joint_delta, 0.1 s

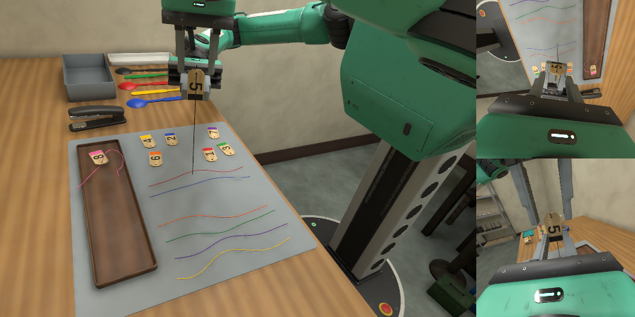R joints 51 61 -58 120 144 -17 109, 553 -113 232, 35 94 0, 94 -35 1, 29. L joints 109 2 -90 79 110 -92 146, 551 -118 282, -2 -4 -100, 93 -36 0, 42. Torso joints 569. Base. Camera 746 373 483, -43 -67 -60, -88 45 13

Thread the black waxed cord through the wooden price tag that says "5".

R499500501500500500500471 L500499500499500499500460 B500500500
